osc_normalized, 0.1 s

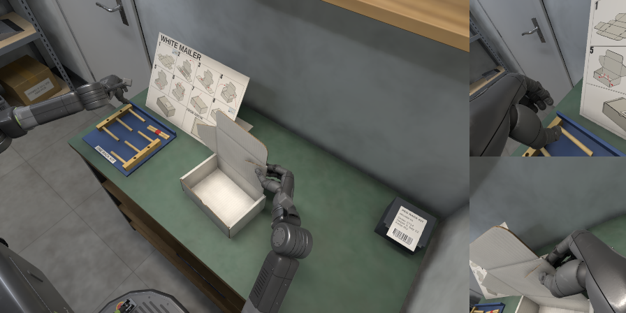R 612 -124 196, 13 96 -26, 99 -14 0, 0, tips 15 40 123, 18 55 125, 5 55 123, -12 57 120, -28 55 109. L 595 474 134, 38 9 -92, -48 -83 -28, 35, tips 15 -22 125, 21 -72 126, 4 -72 125, -13 -72 121, -28 -74 109. Base. Camera 221 -351 862, 46 38 -81, 63 -77 0

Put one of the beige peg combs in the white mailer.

[0.000, 0.000, 0.000, 0.000, 0.000, 0.000, 1.00, 0.000, 0.000, 0.000, 0.000, 0.000, 0.000, 0.000, 0.000, 0.000, 0.000, 0.000, 0.000, 0.000, 0.000, 0.000, -0.083, 0.067, -0.055, -0.073, 0.058, 0.104, 0.26, 0.000, 0.000, 0.000, 0.000, 0.000, 0.000, 0.000, 0.000, 0.000, 0.000, 0.000, 0.000, 0.000, 0.000, 0.000, 0.000, 0.000, 0.000]
